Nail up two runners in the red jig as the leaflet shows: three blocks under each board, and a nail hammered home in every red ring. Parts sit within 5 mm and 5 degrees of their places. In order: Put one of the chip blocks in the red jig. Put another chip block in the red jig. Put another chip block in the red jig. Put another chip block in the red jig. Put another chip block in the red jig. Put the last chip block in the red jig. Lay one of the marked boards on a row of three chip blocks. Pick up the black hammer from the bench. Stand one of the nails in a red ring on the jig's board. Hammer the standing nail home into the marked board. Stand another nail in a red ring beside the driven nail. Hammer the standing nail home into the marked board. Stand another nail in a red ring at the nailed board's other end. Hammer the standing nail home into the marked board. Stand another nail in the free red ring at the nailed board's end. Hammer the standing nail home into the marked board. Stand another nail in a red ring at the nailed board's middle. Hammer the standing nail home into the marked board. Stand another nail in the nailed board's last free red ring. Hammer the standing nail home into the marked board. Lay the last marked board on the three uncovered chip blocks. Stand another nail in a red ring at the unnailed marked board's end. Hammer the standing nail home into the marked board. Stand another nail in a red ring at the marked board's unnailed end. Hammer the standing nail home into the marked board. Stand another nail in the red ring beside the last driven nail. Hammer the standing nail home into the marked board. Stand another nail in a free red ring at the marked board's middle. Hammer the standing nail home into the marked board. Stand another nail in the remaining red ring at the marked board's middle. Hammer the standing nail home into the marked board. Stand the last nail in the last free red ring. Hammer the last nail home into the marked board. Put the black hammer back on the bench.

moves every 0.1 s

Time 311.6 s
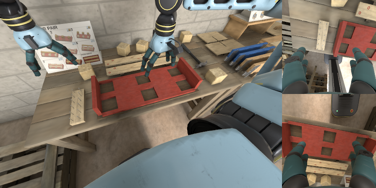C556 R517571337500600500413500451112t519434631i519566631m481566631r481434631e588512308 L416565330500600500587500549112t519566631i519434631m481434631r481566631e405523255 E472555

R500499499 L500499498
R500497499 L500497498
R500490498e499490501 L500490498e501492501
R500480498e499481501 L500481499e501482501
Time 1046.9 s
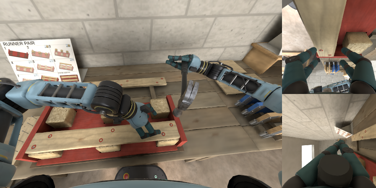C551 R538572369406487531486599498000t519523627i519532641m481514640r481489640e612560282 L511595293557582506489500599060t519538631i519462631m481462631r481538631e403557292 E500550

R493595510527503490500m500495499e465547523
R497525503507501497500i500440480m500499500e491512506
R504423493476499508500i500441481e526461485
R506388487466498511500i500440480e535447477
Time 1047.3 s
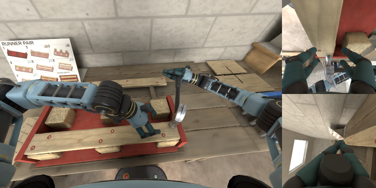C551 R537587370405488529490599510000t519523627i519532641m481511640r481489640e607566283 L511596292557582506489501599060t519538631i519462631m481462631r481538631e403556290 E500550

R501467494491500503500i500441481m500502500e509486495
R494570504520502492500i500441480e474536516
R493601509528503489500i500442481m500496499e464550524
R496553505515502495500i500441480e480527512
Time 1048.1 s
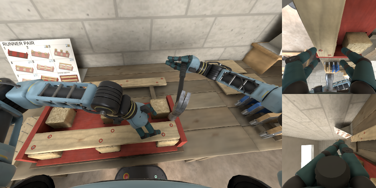C551 R538569369406486531484599496000t519522628i519531641m481516640r481489640e612559281 L511596293557582506489500599060t519538631i519462631m481462631r481538631e403557291 E500550

R492603509528503488500i500442481m500492499e464550524
R494576508i500441480m500498500e472537518
R500480498494500502500i500442481e508490495
R506389488466498511500i500441480e535447479
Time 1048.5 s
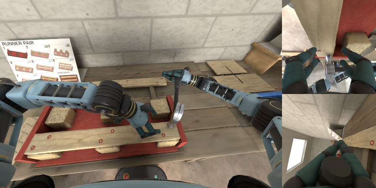C551 R536593371405488530492599515000t519522627i519531641m481510640r481489640e604569284 L511596293557582506489501599060t519538631i519462631m481462631r481538631e403556290 E500550

R505409489474498509500i500441481e528456482
R498512498505501499500i500441480e493508506
R493595507526503490500i500453488m500494499e466548522
R494590509525502491500i500451487m500497499e466546520
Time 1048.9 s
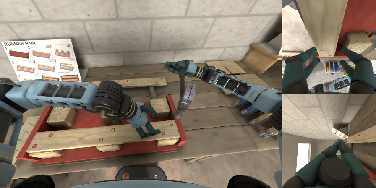C551 R537585371405488530490599510000t519522627i519532641m481511640r481489640e607566285 L511595293557582506489500599060t519538631i519462631m481462631r481538631e403557292 E500550

R499534501505501495500i500447485m500499500e491512505
R505478490479500497500i500444484
R509458485469500497500i500441482
R507466489476501498500
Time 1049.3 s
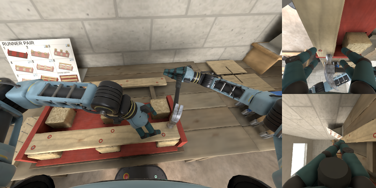C551 R538590370405494530495600504000t519523627i519533641m481512640r481489640e609563282 L511596292557582506489500599060t519538631i519462631m481462631r481538631e403556291 E500550

Ri500440481
R500497500i500441481m500492498
Ri500440480m500492498
Ri500441481m500490498
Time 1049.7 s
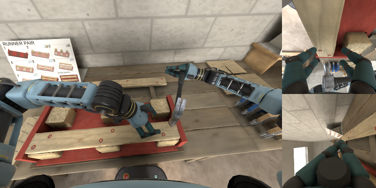C551 R539585369405499532496600492000t519523627i519532641m481516640r481489640e611561281 L511596293557582506489501599060t519538631i519462631m481462631r481538631e403556291 E500550

R500477496492499503500i500440480m500490498
R502435492484498508500i500441481m500488498
R501447493492499506500i500440480e508480495
R495534501516501496500i500441481m500488498e488519510
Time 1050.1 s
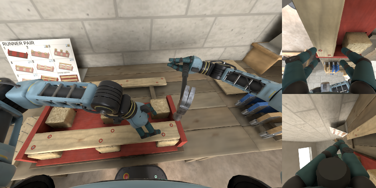C551 R540571367405495531491599487000t519523627i519532641m481512640r481489640e614556278 L511595293557582506489500599060t519538631i519462631m481462631r481538631e403556291 E500550

R491603507532503488500i500440480m500492498e470550522
R493597507527503490500i500441481e471549520
R498515501502501499500i500440480m500497499e496507503
R504412491471498509500i500441481m500502501e524456485
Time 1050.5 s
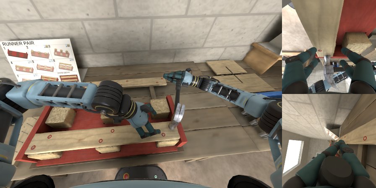C551 R538597369405495531499599513000t519523627i519532641m481505638r481489640e606568283 L511596293557582506489501599060t519538631i519462631m481462631r481538631e403556290 E500550

R505401489470498509500i500440480m500505501e526452483
R499496497500501499500i500441481m500503501e500499500
R494584505523503490500i500460492m500496499e474543519
R494592508526503490500i500457491m500498500e472546519
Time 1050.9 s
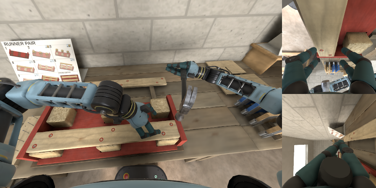C551 R539587370405495531497600505000t519523627i519532641m481511640r481489640e609563284 L511595293557582506489500599060t519538631i519462631m481462631r481538631e403557292 E500550

R499516502503501498500i500454490e496507503
R504412492472498509500i500450488e524456484
R505400489470498510500i500448488e526452482
R499495497501501500500i500445485m500501500e499499502
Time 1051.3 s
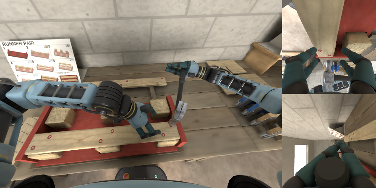C551 R540576368405494531492600494000t519523627i519533641m481519641r481489640e612558280 L511596293557582506489500599060t519538631i519462631m481462631r481538631e403556291 E500550

R493584504524503490500i500444484m500493499e474542519
R493593508526502490500i500441482m500495499
R498515502503501498500
R505411492472499509500i500440481
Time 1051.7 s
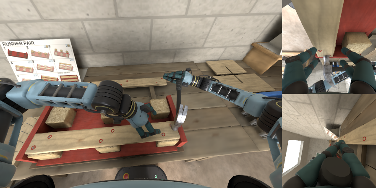C551 R538598370405495530499599514000t519523627i519533641m481512640r481489640e606568284 L511596293557582506489501599060t519538631i519462631m481462631r481538631e403556291 E500550

R506400489470499510500m500499500
R499496498500501500500i500440480e499499502
R492584505523503490500i500442481m500491499e474540519
R493592508526503490500i500441480m500494499e472543519
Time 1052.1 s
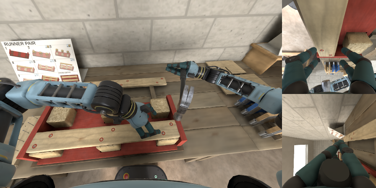C551 R540581370405495531495600499000t519522627i519531641m481513640r481489640e609563284 L511595293557582507489500599060t519538631i519462631m481462631r481538631e403557292 E500550

R499515502503501498500i500441481m500501500e496506503
R505412491472498509500i500441480m500501500e524456485
R506400488470498510500i500441481m500501500e526452483
R499495497501500500500i500441480e498500502
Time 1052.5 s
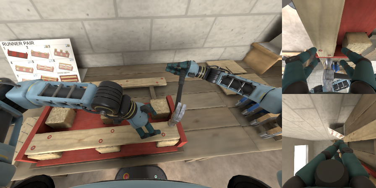C551 R540576369405495531493600494000t519522628i519531641m481519641r481489640e612558280 L511596293557582506489500599060t519538631i519462631m481462631r481538631e403556291 E500550

R493584505524502490500i500449486m500490498e473543518
R493593508526502490500i500447485m500494499e471546519
R497536504506501496500i500444483m500498500
R502475498481500502500i500442482
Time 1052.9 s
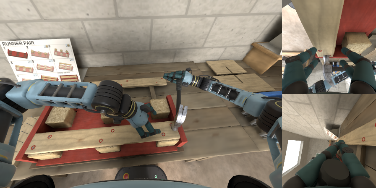C551 R538598370405496530500599513000t519523627i519532641m481510640r481489640e605568284 L511596293557582506489501599060t519538631i519462631m481462631r481538631e403556290 E500550

R504452496473500503500i500441481
R503461497479500503500m500499500
R500481500488501502500i500441480m500495499
Ri500441481
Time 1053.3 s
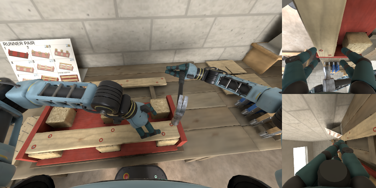C551 R540586370405500531497600491000t519522627i519532641m481517641r481489640e610561283 L511595293557582506489500599060t519538631i519462631m481462631r481538631e403556291 E500550

Ri500441480m500492498
Ri500441481m500490498
Ri500441480m500490498 L500499498501501500500t500498500i500504500m500504500r500496500
Ri500441481m500493499 L501498500502504500500t500489499i500517498m500517498r500483498
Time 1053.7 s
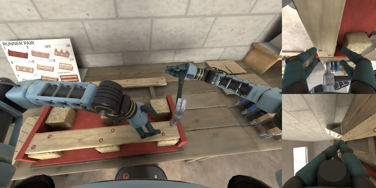C551 R540586370405499531497600493000t519522627i519531641m481515640r481489640e610561282 L511595293557582506489500599059t519538631i519462631m481463631r481537631e403556291 E500550

Ri500441480m500493499 L502495503505508499500t500497500i500505500m500505500r500495500
R499498499i500441481 L504492506508513499500t500486498i500520496m500520496r500480496
Ri500441480m500491498 L506490508510517499500t500502501i500496501m500495501r500505501
Ri500441481m500490498 L507489509511519499500i500494501
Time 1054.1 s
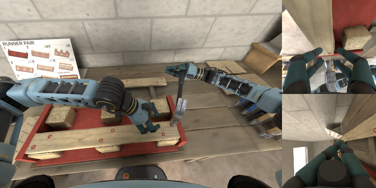C551 R540586370405499531497600493000t519522627i519531641m481515640r481489640e610561282 L512593295558581505503492600033t519527630i519477629m481477629r481523630e404555292 E500550

Ri500441480m500487497 L507489509511519498500
Ri500441481 L507489509511519498500
Ri500441480m500488498 L507489509511520498500r500502500
Ri500441481m500492499 L507489509511520498500
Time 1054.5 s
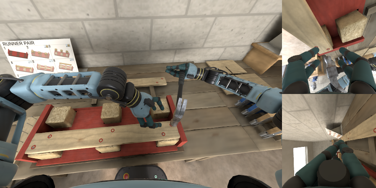C551 R540586370405499531497600493000t519522627i519531641m481511640r481489640e610561282 L515590298560580501526479594049t519533631i519468631m481467631r481533631e406555293 E500550

Ri500441480m500490498 L507489509511520498500
Ri500441481 L507489509512519498500
Ri500441480m500487497 L507489509512519498500
Ri500441481 L507489508511519498500
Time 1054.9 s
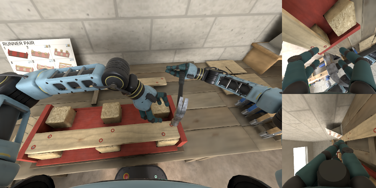C551 R540586370405499531496600493000t519522627i519531641m481511640r481489640e610561282 L518586302561579497547466582049t519533631i519468631m481467631r481533631e409554295 E500550

Ri500441480m500489497 L507489509511520499500
Ri500441481m500489497 L508488509511520498500
Ri500441480 L507488509512520498500
Ri500441481 L507489509512519498500
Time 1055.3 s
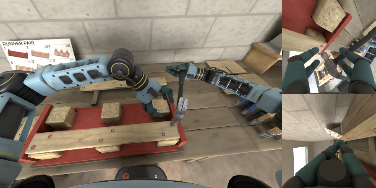C551 R540586370405499531496600493000t519522627i519531641m481509639r481489640e610561282 L521582306561579493564456563049t519533631i519468631m481467631r481533631e413554297 E500550

Ri500441480m500490497 L507489509512519498500
Ri500441481m500492498 L507489508511519499500
Ri500441480 L507488509511519498500
Ri500441481 L507488509511519498500
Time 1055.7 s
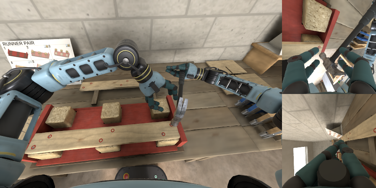C551 R540586370405499531496600493000t519522627i519531641m481508639r481489640e610561282 L524578309560579489576448539049t519533631i519468631m481467631r481533631e418553299 E500550

Ri500441480 L508488509512520498500
Ri500441481 L508489508512520499500
Ri500441480m500493499 L507489509512519499500
Ri500441481 L507489509511519498500
